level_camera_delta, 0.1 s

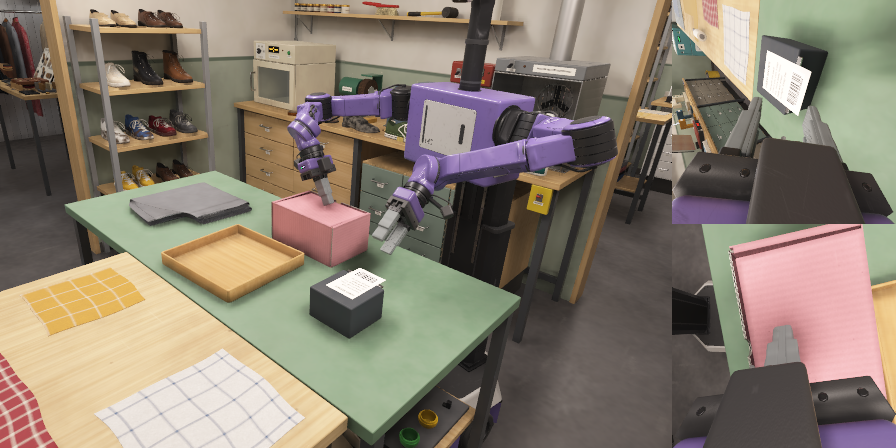R -1 477 1234, 36 86 -35, -68 -1 -73, 0. L 130 463 953, -54 62 -57, 42 78 46, 49. Base. Camera 607, 2 41 91, 100 -5 0

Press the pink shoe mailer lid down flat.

R500505500501500500500 L498500495497499501500 B500500500
